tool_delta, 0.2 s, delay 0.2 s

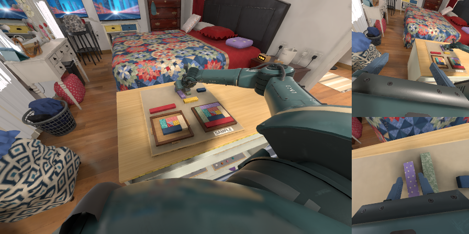R 26 416 651, -26 75 61, 92 0 39, 42. L -352 51 -60, -17 45 88, 98 1 19, 110. Base. Head -30 46. Camera 1260, 0 72 70, 100 0 0

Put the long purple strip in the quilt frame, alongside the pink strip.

R496500505500500500500 L500500500 B500500500 E500500
